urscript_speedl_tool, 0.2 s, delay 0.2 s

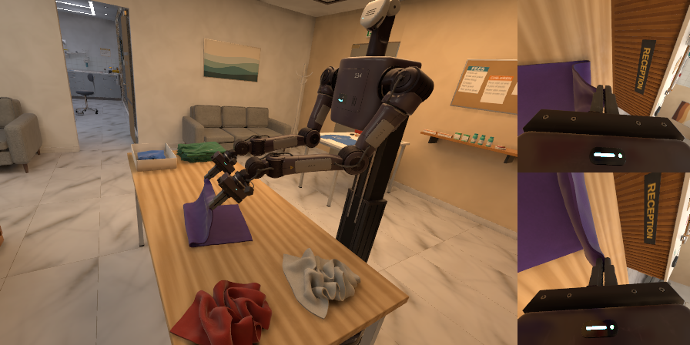R -187 459 1053, -67 71 -20, -68 -70 -20, 3. L -120 458 802, -68 71 -20, -68 -71 -20, 3. Base. Camera 1423, 4 36 93, 99 -11 0

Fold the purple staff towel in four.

speedl(in_tool([0.006, -0.130, -0.002, -0.02, -0.05, 0.01]), a=5) # right
rq_move(255) # right
speedl(in_tool([0.000, -0.129, -0.004, -0.03, -0.01, -0.04]), a=5) # left
rq_move(254) # left
set_base([0.000, 0.000, 0.00])
